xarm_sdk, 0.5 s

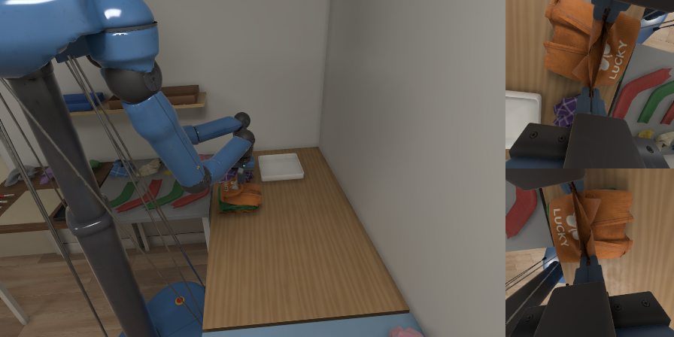R 456 63 174, -4 22 -98, 90 -42 -13, 4. L 507 173 174, -17 -1 -99, -89 43 15, 5. Camera -32 -896 895, 43 74 -53, 85 -52 -5
right.set_servo_cartesian([456.2, 62.7, 173.8, -172.3, -10.2, 63.6])
right.set_gripper_position(39)
left.set_servo_cartesian([507.1, 173.4, 174.1, 171.6, -4.8, -115.2])
left.set_gripper_position(49)

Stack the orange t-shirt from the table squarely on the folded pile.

right.set_servo_cartesian([479.1, 48.6, 147.4, -167.9, -9.3, 63.1])
right.set_gripper_position(0)
left.set_servo_cartesian([529.0, 160.1, 147.6, 169.1, -4.7, -115.0])
left.set_gripper_position(65)
